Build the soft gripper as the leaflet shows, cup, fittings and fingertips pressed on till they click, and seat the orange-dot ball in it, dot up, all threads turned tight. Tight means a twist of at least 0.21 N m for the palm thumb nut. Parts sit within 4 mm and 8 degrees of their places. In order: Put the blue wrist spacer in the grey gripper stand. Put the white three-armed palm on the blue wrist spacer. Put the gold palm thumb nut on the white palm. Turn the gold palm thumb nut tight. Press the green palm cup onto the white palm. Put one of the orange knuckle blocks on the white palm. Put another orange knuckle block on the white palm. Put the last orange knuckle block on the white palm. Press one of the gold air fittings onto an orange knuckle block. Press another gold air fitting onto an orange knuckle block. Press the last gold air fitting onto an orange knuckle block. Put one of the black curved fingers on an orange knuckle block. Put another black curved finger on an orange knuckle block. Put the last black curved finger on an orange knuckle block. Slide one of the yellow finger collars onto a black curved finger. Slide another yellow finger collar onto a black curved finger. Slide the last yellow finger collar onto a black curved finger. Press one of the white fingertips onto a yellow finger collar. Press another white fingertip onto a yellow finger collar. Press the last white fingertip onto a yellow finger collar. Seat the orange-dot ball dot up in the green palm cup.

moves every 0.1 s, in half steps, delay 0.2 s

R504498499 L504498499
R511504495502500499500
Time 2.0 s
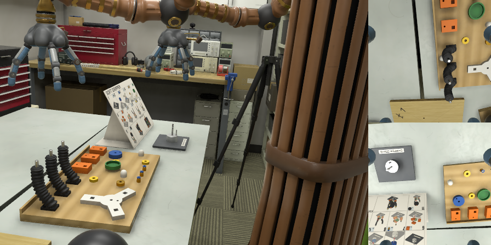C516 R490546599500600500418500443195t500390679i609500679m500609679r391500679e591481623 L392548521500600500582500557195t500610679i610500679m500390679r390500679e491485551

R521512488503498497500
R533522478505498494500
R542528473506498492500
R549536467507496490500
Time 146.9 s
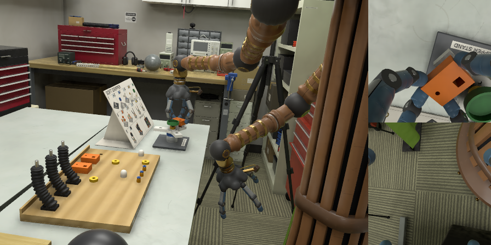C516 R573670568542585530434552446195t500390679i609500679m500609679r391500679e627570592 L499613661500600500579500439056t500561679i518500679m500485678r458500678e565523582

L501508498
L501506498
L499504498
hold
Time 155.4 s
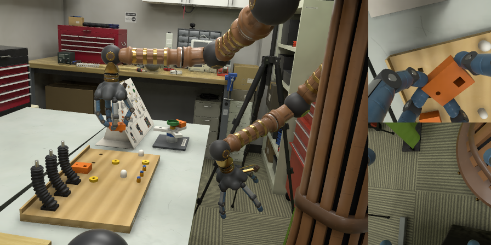C516 R572670568542585530434552446195t500390679i609500679m500609679r391500679e627570592 L432600584499600500588500547056t500561679i517500678m500486678r457500678e536521580

L561472566500464500500e547468518
L561480568499466498500
L561486568499466498500
L561486568500464500500
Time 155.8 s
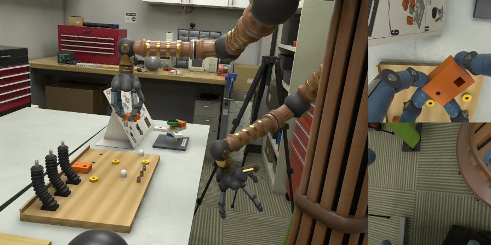C516 R572670568542585530434552446195t500390679i609500679m500609679r391500679e627570592 L444593599499600500572500570056t500561679i517500678m500486678r457500678e548514585

L561488568500464500500
L561490568500464500500e533480507
L559494566502466499500e529480506
L558500564502468499500e524486504
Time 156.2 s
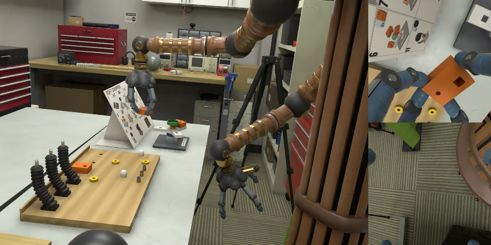C516 R572670568542585530434552446195t500390679i609500679m500609679r391500679e627570592 L458591614500600500550500587056t500561679i517500678m500486678r457500678e558510587

L551512554500470500500e516498499
L540520545500474500500e508504498
L527530528502480499500e499510498
L515534515502484499500i480500488m500518489e491512498
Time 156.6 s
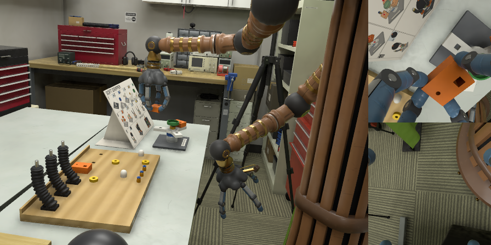C516 R572670568542585530434552446195t500390679i609500679m500609679r391500679e627570592 L470591628500600500526500596056t500561679i517500678m500486678r457500678e565507587

L506532505
L501524498
L501514496
L501502498
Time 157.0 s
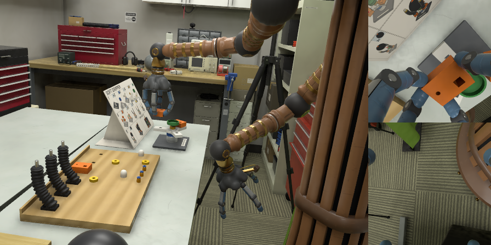C516 R572670568542585530434552446195t500390679i609500679m500609679r391500679e627570593 L473598633500600500514500599056t500561679i517500678m500486678r457500678e566510587

hold
hold
hold
hold
L499498498
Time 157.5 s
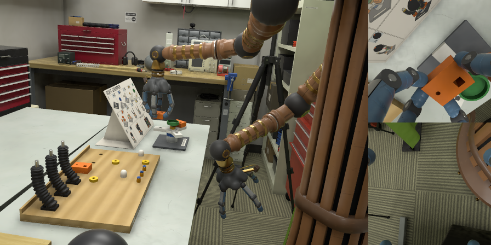C516 R572670568542585530434552446195t500390679i609500679m500609679r391500679e627570593 L473601633500600500515500599056t500561679i517500678m500486678r457500678e566511587

L499498498500498500500
hold
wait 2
L501502498
L501506498
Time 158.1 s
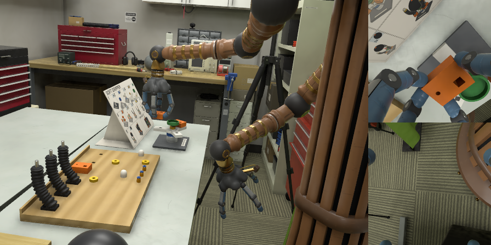C516 R572670568542585530434552446195t500390679i609500679m500609679r391500679e627570593 L473601633500600500514500599056t500561679i517500678m500486678r457500678e565511587

L501508498
L501508498
L502508499
L502508499i481501489m499518489
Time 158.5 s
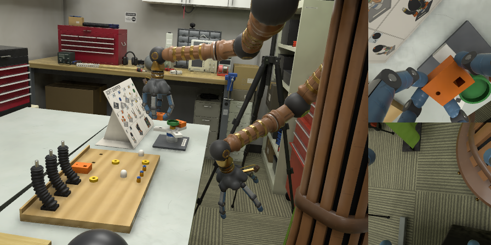C516 R572670568542585530434552446195t500390679i609500679m500609679r391500679e627570593 L473602633500600500514500599056t500561679i517500678m500486678r457500678e565512586

L501508498
L501508498
L501508498
L501508498
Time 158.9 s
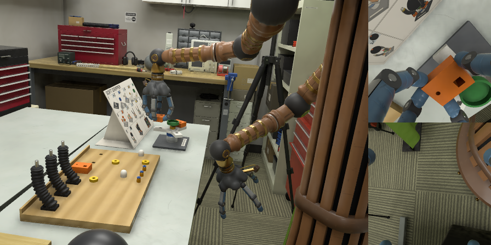C516 R572670568542585530434552446195t500390679i609500679m500609679r391500679e627570593 L473605633500600500514500599056t500561679i517500678m500486678r457500678e565513586

L500508500
L500506500500498500500
L501506498
L501508498
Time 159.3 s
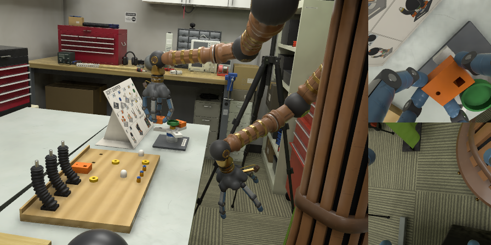C516 R572670568542585530434552446195t500390679i609500679m500609679r391500679e627570593 L473607633500600500514500599056t500561679i517500678m500486678r457500678e564514586

L502508499
L502508499
L501508498
L501508498
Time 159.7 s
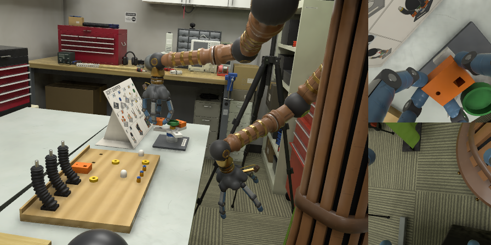C516 R572670568542585530434552446195t500390679i609500679m500609679r391500679e627570593 L473609633500600500513500599056t500561679i517500678m500486678r457500678e563515585

L501508498
L501508498
L501508498
L501508498
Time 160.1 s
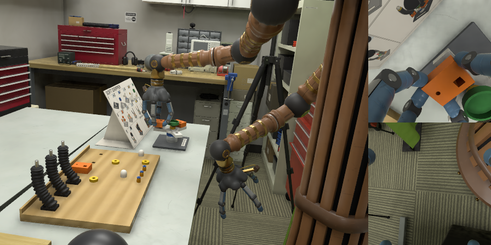C516 R572670568542585530434552446195t500390679i609500679m500609679r391500679e627570593 L473612633500600500513500599056t500561679i517500678m500486678r457500678e563516585

L501510498
L502510499
L502508499e489502499
L501508498e492498500
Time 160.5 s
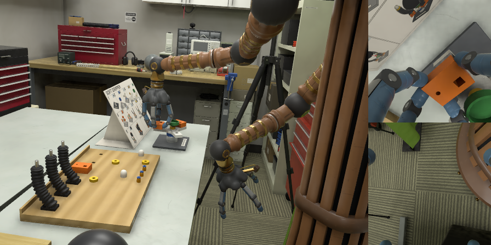C516 R572670568542585530434552446195t500390679i609500679m500609679r391500679e627570593 L473614633500600500513500599056t500561679i517500678m500486678r457500678e562518584

hold
hold
hold
Lt500513500i504500500m500496500r496500499
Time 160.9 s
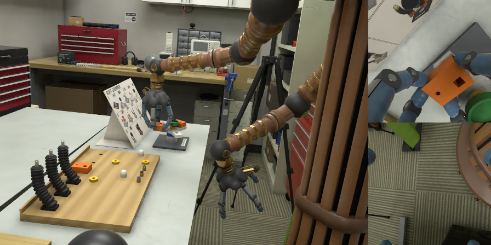C516 R572670568542585530434552446195t500390679i609500679m500609679r391500679e627570593 L473615633500600500513500599056t500561679i517500678m500486678r457500678e562517584

Lt500514500
Lt500515500i504500500m500496500
Lt500504500i504499500m500496500r495500500
Lt500496500i504500500m500496500r493501501
Lt500493500r491501502
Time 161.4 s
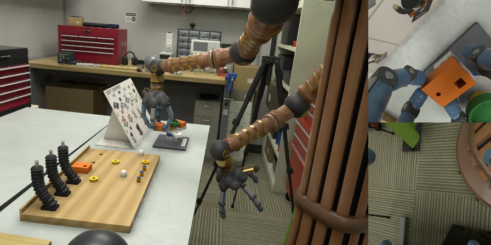C516 R572670568542585530434552446195t500390679i609500679m500609679r391500679e627570593 L473616633500600500513500599073t500575679i521500678m500482677r455500677e562518584

L502498499r492502502
Lr494502502
Lr497503501
Lr501503500
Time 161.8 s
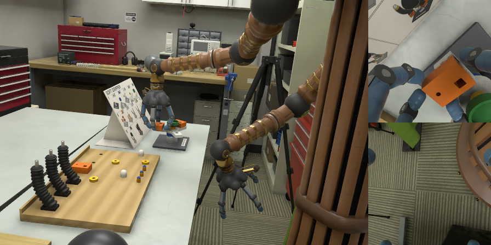C516 R572670568542585530434552446195t500390679i609500679m500609679r391500679e627570593 L473616633500600500513500599071t500569679i524500678m500478677r447500679e562518584

Lr505503498
Lr507503498
L502494499r507503498
L502480499r507503498
L500462500r505502499
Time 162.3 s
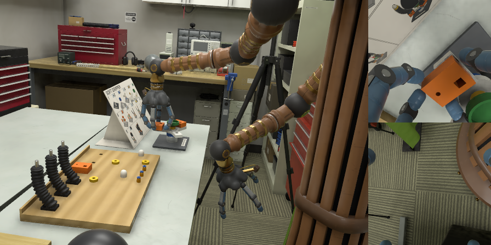C516 R572670568542585530434552446195t500390679i609500679m500609679r391500679e627570593 L473616633500600500513500599071t500569679i524500678m500478677r451500678e562518584

L500446500r499501501
L498438492500504500500r495499502
L483442470500516500500m500500501
L466454445500526500500t500501500r497498501e487488504
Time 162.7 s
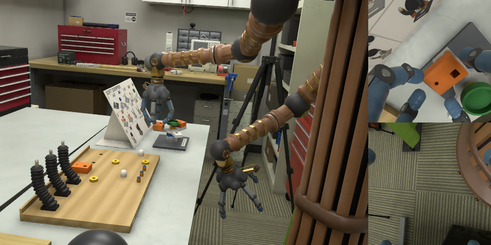C516 R572670568542585530434552446195t500390679i609500679m500609679r391500679e627570593 L473607633500600500514500599071t500569679i524500678m500478677r455502678e564515585

L452474426500532500500m500500501e475498501
L445492416500536500500r499499500e466512497
L441504411498536501500e459520495
L444508412498536501500
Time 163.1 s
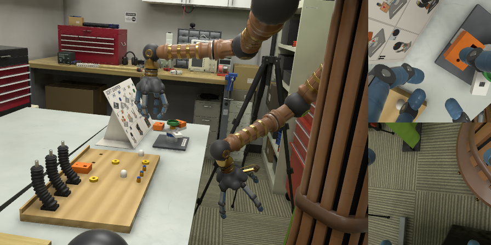C516 R573670568542585530434552446195t500390679i609500679m500609679r391500679e627569592 L465599620500600501534499594072t500570679i524500678m500478679r451500679e563512586

L444508412500536500500
L444510412500538500500
L444512412498538501500e446526486
L444512412498536501500
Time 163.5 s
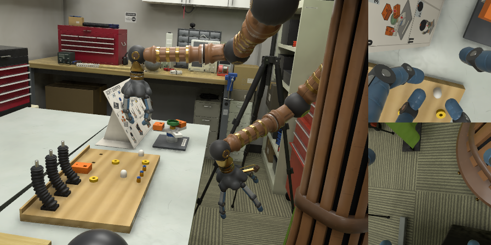C516 R572670568542585530434552446195t500390679i609500679m500609679r391500679e627570593 L453601603500600501557499582072t500570679i524500678m500478679r451500679e556517584

L444510412500536500500
L444510414500536500500
L444510414500536500500e439524476
L444510412501536502500e438522474
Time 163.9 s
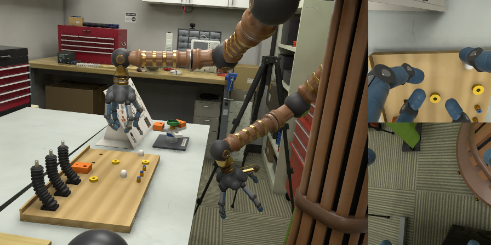C516 R572670568542585530434552446195t500390679i609500679m500609679r391500679e627570593 L439604582500600500580499560072t500570679i524500678m500478679r451500679e544523581

L445510412501536502500e437524470
L446510414500536500500e436526466
L446514414500536500500e435526462
L444516414501536502500e436526460
